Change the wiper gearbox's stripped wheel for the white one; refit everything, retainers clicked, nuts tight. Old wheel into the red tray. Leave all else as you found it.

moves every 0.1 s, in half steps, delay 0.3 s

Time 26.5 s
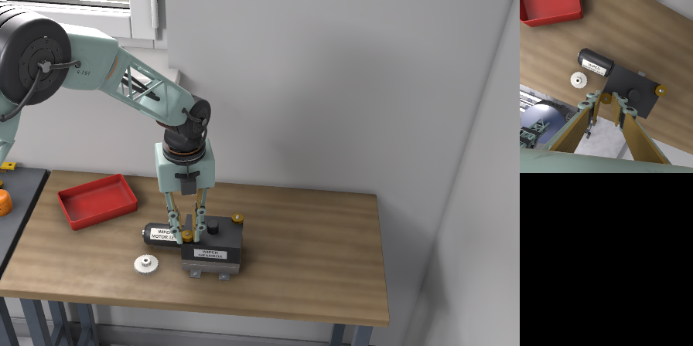C541 R471777519500600500596500529026e422615443

R500500500500420500500
R500500500500422500500
R500500500500420500500
R500500500500420500500
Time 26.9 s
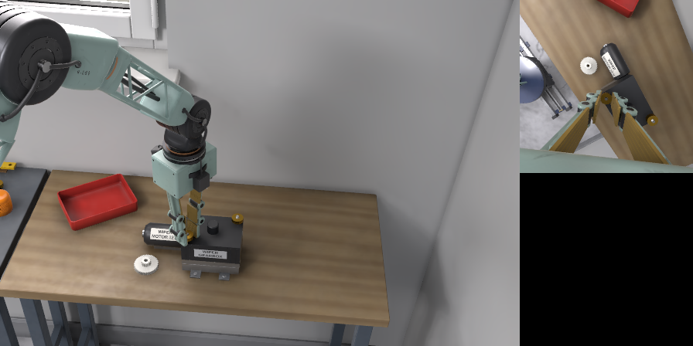C541 R471777519500600500561500579026e422615443

R500500500500420500500
R500500500500420500500
R500500500500422500500
R500500500500422500500
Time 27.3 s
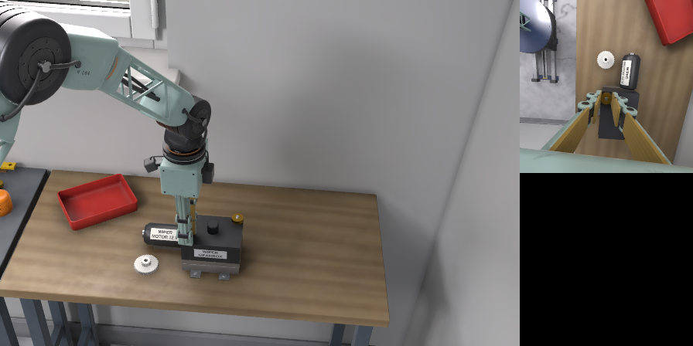C541 R471777519500600500505500600026e422615443

R500500500500430500510
R500500500500460500500
hold
hold
